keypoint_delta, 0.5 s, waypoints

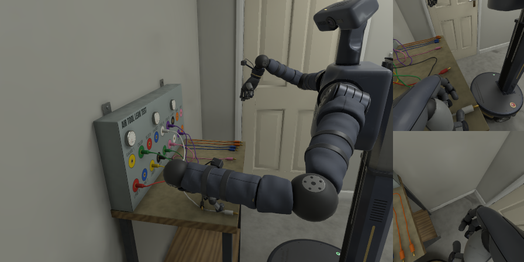R 261 320 1298, -14 85 -50, -40 42 82, 11, tips 17 28 106, 17 66 108, 6 43 74, -10 40 66, -22 39 60. L 62 477 611, 46 88 -11, -23 0 -97, 11, tips 18 -29 107, 17 -66 107, 6 -44 74, -10 -41 66, -22 -39 59. Base. Camera 1369, -2 35 94, 100 5 0

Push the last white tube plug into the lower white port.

R501500499498502504502498496t500499500i500500500m500500500l500500500 L513535496497502496499502504t500500500i500500500m500500500r500500500l501500499 B500500500
